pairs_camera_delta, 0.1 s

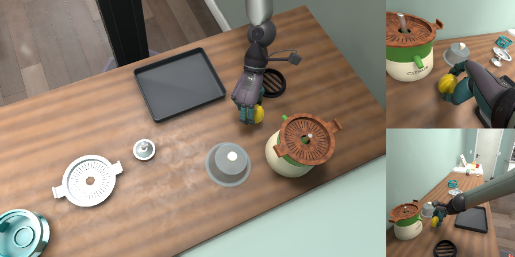R 184 -45 891, 23 55 80, -50 78 -39, 45, tips 16 14 124, 23 74 125, 6 73 125, -10 43 56, -22 41 51. Camera 847, 5 -38 -92

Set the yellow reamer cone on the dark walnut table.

position x=-1 y=+4 z=+10 grip=-15 thumb thumb_x=+2 thumb_y=+38 thumb_z=-11 index index_x=-1 index_y=-20 index_z=-5 middle middle_x=+0 middle_y=-19 middle_z=-6 ring ring_x=+0 ring_y=-1 ring_z=+0 little little_x=+1 little_y=-1 little_z=+0
